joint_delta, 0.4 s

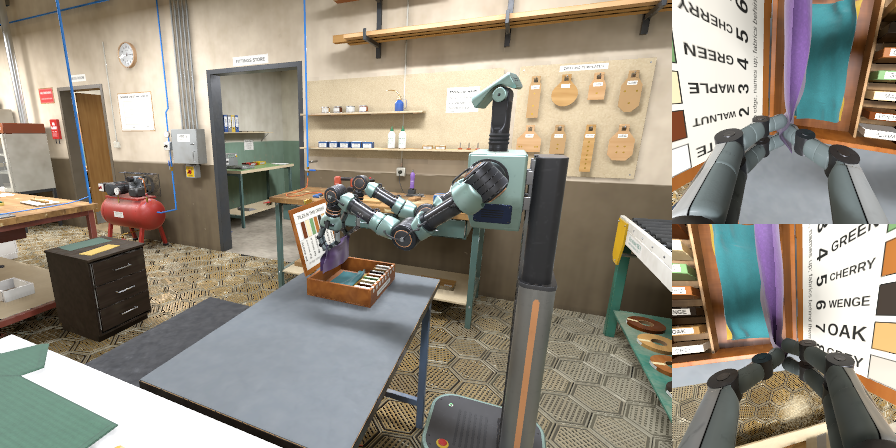R joints 45 -14 73 -5 -104 6, 660 -104 1013, 23 12 -97, 97 0 23, 0, tips 0 -8 143, 12 5 145, -12 5 145. L joints 44 -14 72 -5 -103 6, 661 103 1002, 23 -12 -96, -97 0 -24, 0, tips 0 7 144, 12 -5 145, -12 -5 146. Torso joints 766. Base. Camera 14 1407 1458, 41 -88 -24, -91 -42 0

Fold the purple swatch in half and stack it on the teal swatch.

R491506458499565499500t500508496i500494497m500493497 L498505447501569497500t500493496i500506497m500508497 B500500500
